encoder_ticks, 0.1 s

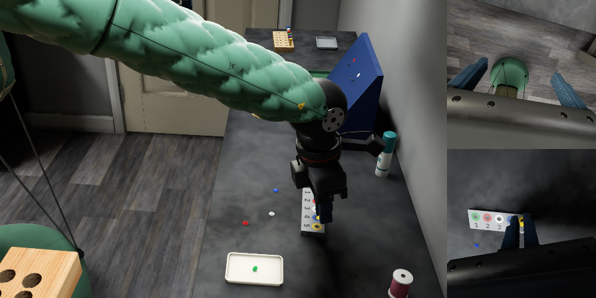R joints -61 146 35 84 118 -49 17, 930 -330 45, 17 4 -99, 26 -97 0, 9. L joints 81 24 -62 113 91 -115 88, 641 -22 246, 0 0 -100, 0 -100 0, 110. Torso joints 557. Camera 829 -963 590, -9 83 -56, 99 11 0
1354,3712,2446,3009,3396,1495,2240,9,2972,2316,1340,3336,3088,735,3047,110,557

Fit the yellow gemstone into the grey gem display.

1344,3711,2455,3002,3397,1481,2235,7,2972,2316,1340,3335,3088,735,3047,110,557
